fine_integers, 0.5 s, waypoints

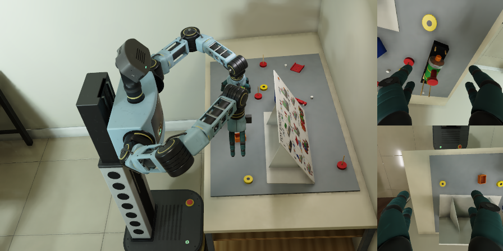R 433 -131 1075, 0 0 -100, 0 100 0, 112, tips 19 -66 131, 19 66 131, -19 66 131, -19 -66 131. L 430 311 921, -6 33 -94, -98 -20 0, 105, tips 19 61 131, 19 -60 132, -19 -60 132, -19 60 132. Base. Camera 450 -1116 2213, -13 68 -72, 99 6 -13
43322,-13062,107475,-5,-31394,15,11170,1858,-6586,13115,1857,6571,13121,-1857,6571,13121,-1857,-6570,13121,43030,31054,92108,-22394,18333,3869,10468,1859,6094,13113,1857,-5993,13165,-1857,-5977,13164,-1857,5981,13159,0,0,0

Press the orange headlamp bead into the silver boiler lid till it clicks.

43284,-13023,107420,-4,-31407,4,11170,1858,-6583,13117,1857,6567,13123,-1857,6567,13123,-1857,-6567,13123,42830,34549,93608,-28645,11107,2374,11024,1859,6261,13059,1857,-6365,13080,-1857,-6342,13081,-1857,6342,13068,-2,0,3
